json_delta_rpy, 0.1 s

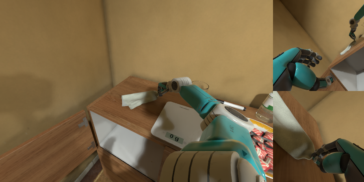R 243 -573 837, 23 -20 -95, 75 -59 30, 0, tips 9 33 79, 14 36 82, 3 36 82, -9 31 81, -19 33 73. L 290 -9 860, 8 -82 -56, -27 52 -81, 34, tips 10 -9 82, 14 -53 83, 2 -53 83, -8 -54 80, -18 -55 72. Head -60 33. Camera 97 -79 1178, 42 -73 -55, -87 -50 0

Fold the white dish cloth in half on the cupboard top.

{"right": {"position": {"x": 2.6, "y": 3.0, "z": -0.6}, "rotation": {"roll": 0.5, "pitch": 0.7, "yaw": 0.4}}, "left": {"grip": 0.55}}
